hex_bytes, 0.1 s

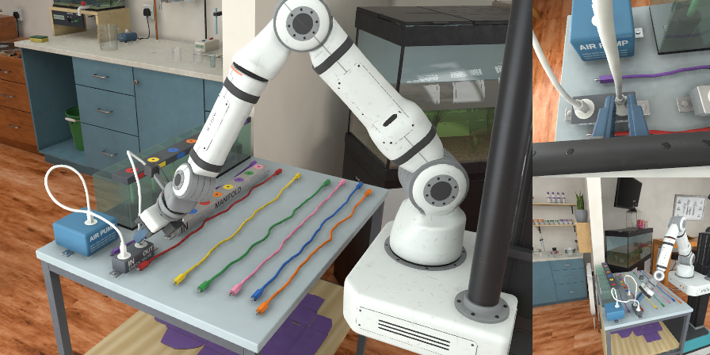R -264 614 1017, -59 74 32, 50 2 87, 14. Camera 671, 1 42 91, 100 -2 0

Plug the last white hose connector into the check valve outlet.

7E880181A800800800FFF
